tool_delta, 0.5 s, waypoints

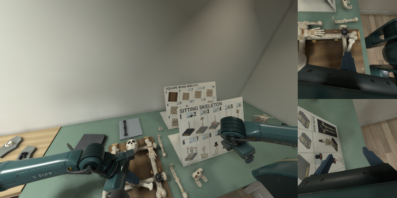R 393 433 250, 56 82 12, 23 -1 -97, 92. L -51 484 152, 58 82 -2, -5 0 -100, 0. Base. Camera 570, 0 55 84, 100 0 0

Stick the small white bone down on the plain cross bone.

R500500500500499500500 L495500509500499500501 B500500500
